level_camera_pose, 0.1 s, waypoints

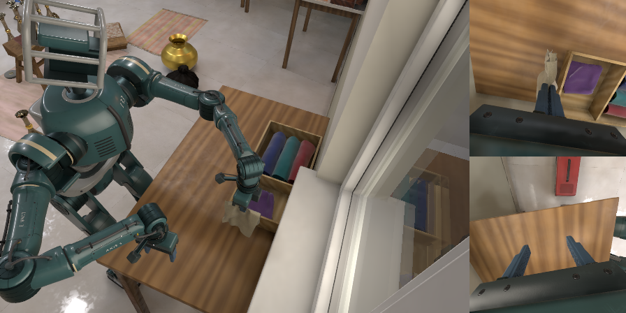R -165 953 422, 0 100 0, -95 0 31, 72. L 88 920 573, 0 100 0, 40 0 92, 3. Base. Camera 1102, 5 76 65, 100 -6 0
R459738355500600500405500531072 L522730393500600500540500592003 B500500500

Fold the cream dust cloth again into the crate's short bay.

R459738355500600499405500531072 L525736392500600500539500592003
